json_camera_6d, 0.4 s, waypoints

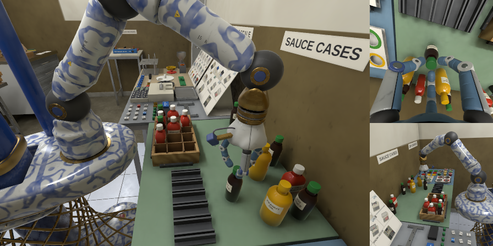R 143 117 447, 0 85 52, 18 -52 84, 30, tips 0 -22 147, 20 12 146, -21 12 147. Base. Camera 465, 0 -85 -53
{"arm": {"position": [0.143, 0.117, 0.447], "rotation": [-0.984, -0.093, 0.150, 0.177, -0.515, 0.839], "gripper": 0.030, "thumb": [0.000, -0.022, 0.147], "index": [0.020, 0.012, 0.146], "middle": [-0.021, 0.012, 0.147]}, "base": [0.000, 0.000, 0.000]}

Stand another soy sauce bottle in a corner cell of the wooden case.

{"arm": {"position": [0.142, 0.124, 0.451], "rotation": [-0.984, -0.092, 0.151, 0.177, -0.515, 0.839], "gripper": 0.006, "thumb": [0.000, -0.015, 0.147], "index": [0.014, 0.008, 0.146], "middle": [-0.015, 0.009, 0.147]}, "base": [0.000, 0.000, 0.000]}
